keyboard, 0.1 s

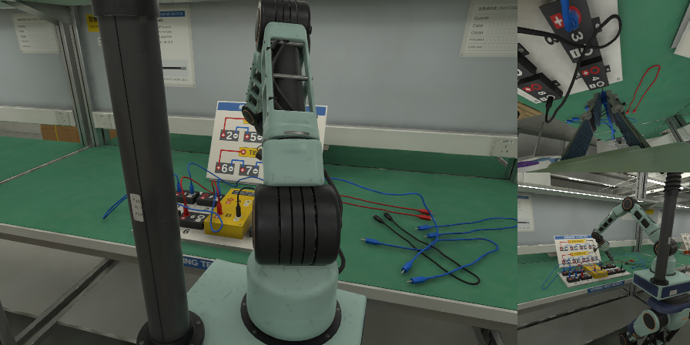R 152 417 894, 56 81 -15, 27 -1 96, 12. Base. Camera 1357, 0 37 93, 100 1 0

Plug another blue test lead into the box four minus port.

> x12
